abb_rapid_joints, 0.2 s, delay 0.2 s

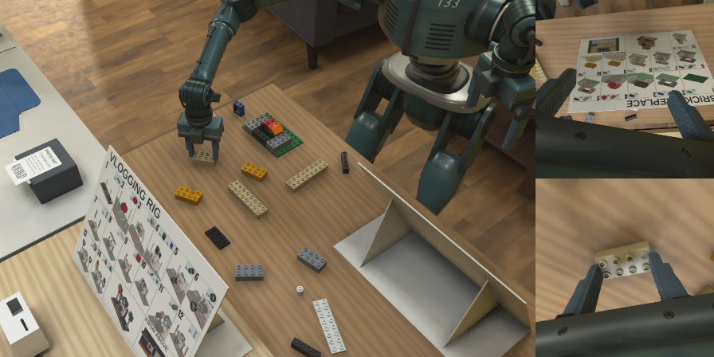R joints 59 51 -77 76 74 -75 -5, 500 -355 32, 0 0 -100, -51 86 0, 57. L joints 125 65 -92 114 117 -111 24, 351 288 420, 0 0 -100, 50 87 0, 110. Torso joints 391. Base. Camera 1229 515 1144, -51 -45 -73, -66 75 0
T_ROB_R: MoveAbsJ [59.1,51.4,-76.6,76.5,73.9,-75.1,-5.4], vmax, fine, tool0;
T_ROB_R: g_MoveTo 56.5;
T_ROB_L: MoveAbsJ [125.5,64.9,-91.9,113.7,117.2,-110.7,23.8], vmax, fine, tool0;
T_ROB_L: g_MoveTo 110.0;
Set_torso [391.0];
Set_base [0.0,0.0,0.0];

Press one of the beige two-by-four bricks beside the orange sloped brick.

T_ROB_R: MoveAbsJ [62.4,59.1,-77.8,95.6,74.7,-79.8,-6.9], vmax, fine, tool0;
T_ROB_R: g_MoveTo 46.6;
Set_base [-0.1,0.0,0.0];
